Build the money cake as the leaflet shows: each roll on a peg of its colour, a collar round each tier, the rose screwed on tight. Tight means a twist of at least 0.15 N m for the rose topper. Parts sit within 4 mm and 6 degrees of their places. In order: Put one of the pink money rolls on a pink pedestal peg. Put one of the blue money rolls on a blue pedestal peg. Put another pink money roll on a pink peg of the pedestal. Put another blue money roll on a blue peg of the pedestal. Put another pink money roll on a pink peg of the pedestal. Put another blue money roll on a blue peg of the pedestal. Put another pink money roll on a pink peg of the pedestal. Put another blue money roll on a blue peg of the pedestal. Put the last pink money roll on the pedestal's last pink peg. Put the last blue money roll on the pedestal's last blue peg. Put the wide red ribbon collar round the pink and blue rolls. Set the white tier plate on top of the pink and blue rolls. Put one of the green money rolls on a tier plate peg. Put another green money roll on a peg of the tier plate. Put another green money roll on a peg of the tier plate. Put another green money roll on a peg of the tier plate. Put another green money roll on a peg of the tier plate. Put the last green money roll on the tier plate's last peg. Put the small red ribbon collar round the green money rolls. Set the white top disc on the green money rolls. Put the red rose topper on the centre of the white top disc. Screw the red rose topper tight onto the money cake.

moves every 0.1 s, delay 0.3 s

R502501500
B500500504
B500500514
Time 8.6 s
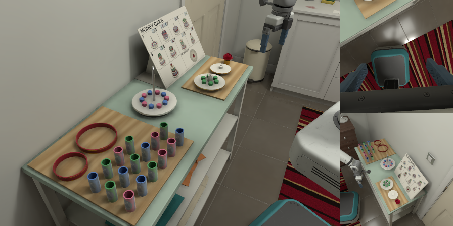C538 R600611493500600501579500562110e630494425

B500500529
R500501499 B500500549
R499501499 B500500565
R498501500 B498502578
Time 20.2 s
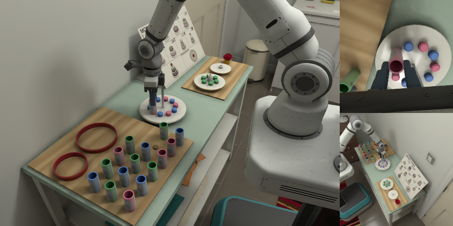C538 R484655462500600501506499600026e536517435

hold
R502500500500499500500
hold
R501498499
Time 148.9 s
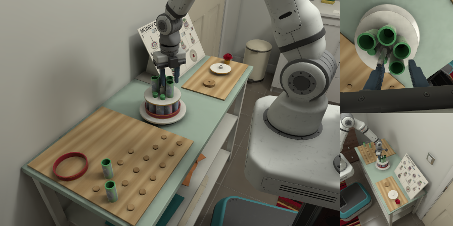C538 R500636468500600500593500537044e554504432

R475508456500517500500
R475513454500517500500
R474515454500518500500
R473515454500518500500
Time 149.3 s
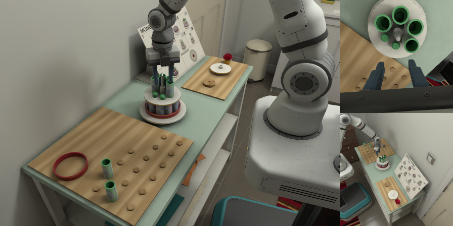C538 R493630456500600500598500522044e555501425

R474515454499517501500
R474514454499517501500
R474515454500518501500
R474515454500518500500
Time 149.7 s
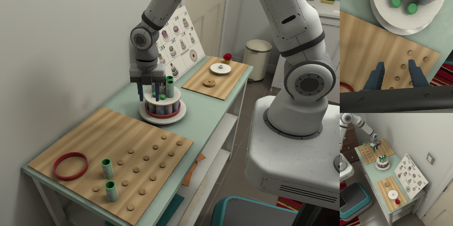C538 R481636436501600501600499495044e546504417

R474515454500517500500
R473514454500517501500
R474514454500518501500
R475514455500517501500
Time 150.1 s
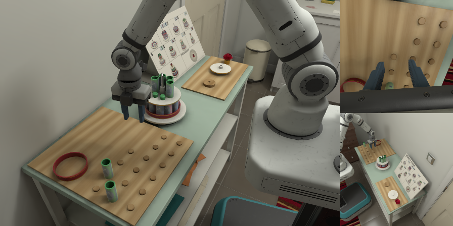C538 R469642417501600500595500469044e536509409

R477514458500516500500
R480512464499513500500
R484509471499508501500
R490506481500504501500
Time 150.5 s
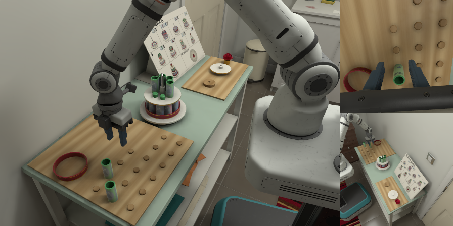C538 R457648397500600501584500446044e527517398

hold
hold
hold
hold
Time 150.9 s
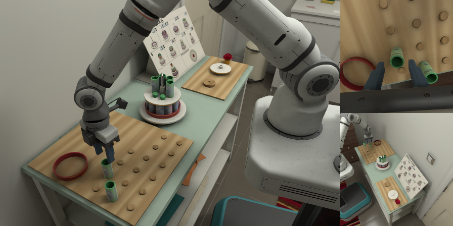C538 R451652386500600500578500437044e521523392

R501509499
R501516499
R501518499
R501514499
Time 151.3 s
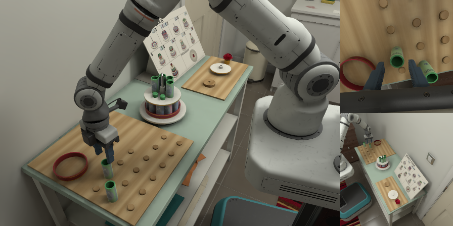C538 R451652386500600500578500437044e521523392

R502508499
hold
hold
hold
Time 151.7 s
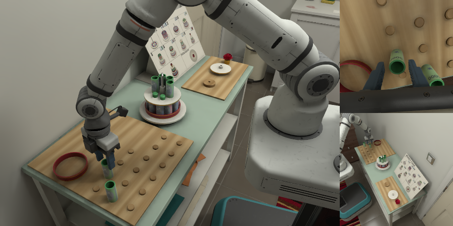C538 R451659386500600500578500437044e518527391

R501500500500500500481
hold
hold
hold
hold
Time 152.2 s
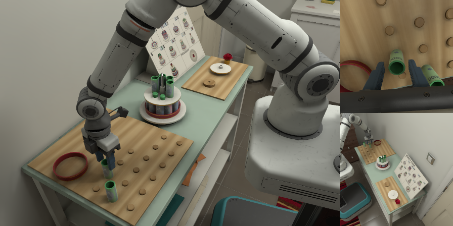C538 R451659386500600500578500437043e518528391

hold
R501498499
R501487499
R502473501
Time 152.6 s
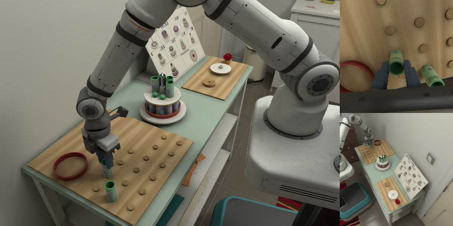C538 R451659386500600500578500437027e518528391

R506462507
R510458516
R516465528
R522476539
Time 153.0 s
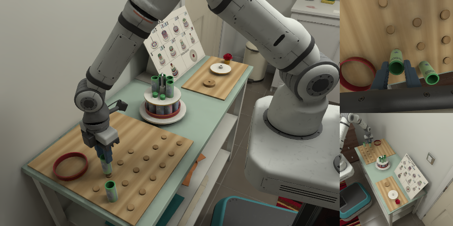C538 R452651386500600500578500437027e521524392

R526483544
R527485545
R527486546
R526487546
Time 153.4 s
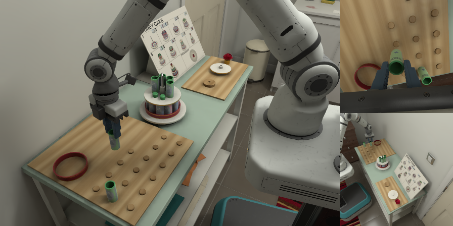C538 R459638400500600500578500437027e531513398

R526487546500499500500
R526487546
R527487546
R527487546
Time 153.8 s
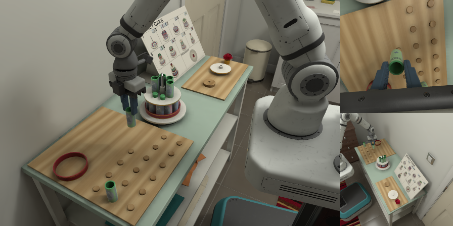C538 R470631420500600500578500438027e541506407

R526486546
R526486545
R525487543
R523489539
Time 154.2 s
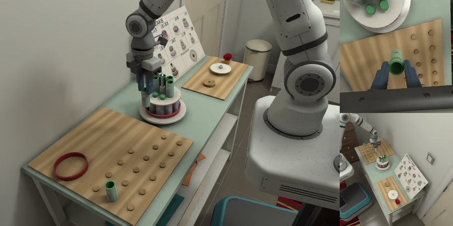C538 R481626441499600500579500438027e550501416

R519491532
R514493525
R508496514
hold
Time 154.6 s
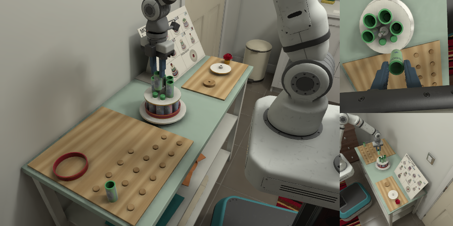C538 R491620459499600500578500438027e558498422

hold
hold
R502509499
R502518499
